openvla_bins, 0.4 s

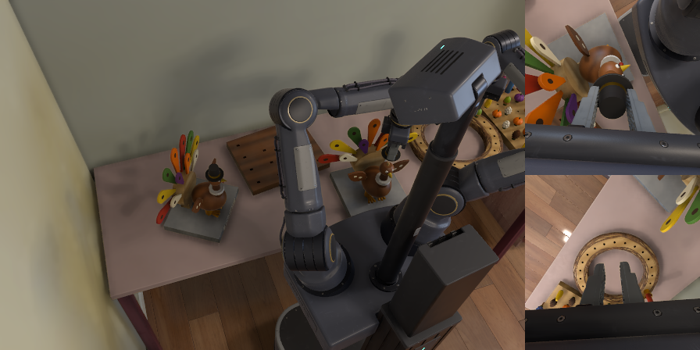R 599 -190 1391, 0 61 80, -88 -38 29, 18. L 366 -69 1363, 0 61 79, -25 77 -59, 33. Base. Camera 1318, 0 -61 -79

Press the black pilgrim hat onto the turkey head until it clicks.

128 128 128 128 128 128 42 132 138 141 128 128 128 0 128 128 128
